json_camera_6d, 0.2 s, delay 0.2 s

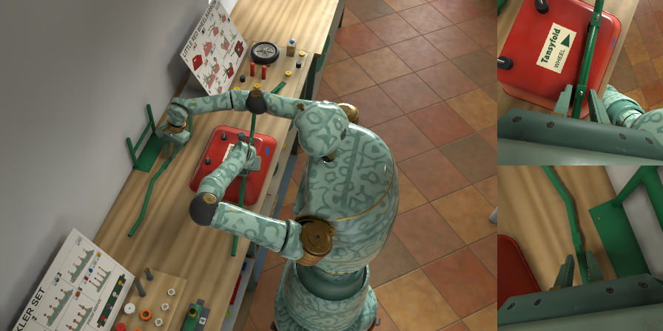R -307 -47 1933, -25 76 60, -87 -46 20, 23. L -11 10 1800, 4 21 98, 99 12 -6, 30. Base. Camera 2391, 0 -59 -80
{"right": {"position": [-0.307, -0.047, 1.933], "rotation": [-0.429, 0.471, -0.771, -0.867, -0.455, 0.204], "gripper": 0.023}, "left": {"position": [-0.011, 0.010, 1.800], "rotation": [0.129, -0.970, 0.206, 0.991, 0.118, -0.064], "gripper": 0.030}, "base": [0.000, 0.000, 0.000]}

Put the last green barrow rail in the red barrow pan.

{"right": {"position": [-0.307, -0.047, 1.933], "rotation": [-0.429, 0.471, -0.771, -0.867, -0.455, 0.204], "gripper": 0.023}, "left": {"position": [-0.028, -0.018, 1.731], "rotation": [0.068, -0.979, 0.193, 0.990, 0.041, -0.138], "gripper": 0.030}, "base": [0.000, 0.000, 0.000]}
